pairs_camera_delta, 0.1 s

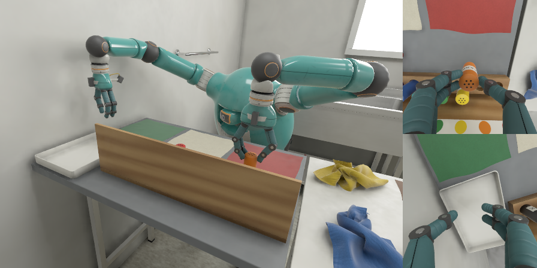R -368 -87 896, -5 92 40, 73 30 -61, 44, tips 0 -31 146, 12 29 147, -12 30 147. L 141 58 648, -6 92 39, 88 23 -42, 27, tips 0 23 145, 12 -21 146, -12 -23 146. Base. Camera 425, 5 -92 -38

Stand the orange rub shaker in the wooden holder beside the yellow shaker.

R: position x=+0 y=+0 z=+0 grip=+1 thumb thumb_x=+0 thumb_y=+0 thumb_z=+0 index index_x=+0 index_y=+0 index_z=+0 middle middle_x=+0 middle_y=-1 middle_z=+0 | L: position x=+5 y=+9 z=-32 rotation rx=-0.7 ry=-0.5 rz=-0.2 grip=-15 thumb thumb_x=+0 thumb_y=-12 thumb_z=-4 index index_x=+0 index_y=+7 index_z=-2 middle middle_x=+0 middle_y=+11 middle_z=-3 | base forward=+0 left=+0 turn_left=+0.0
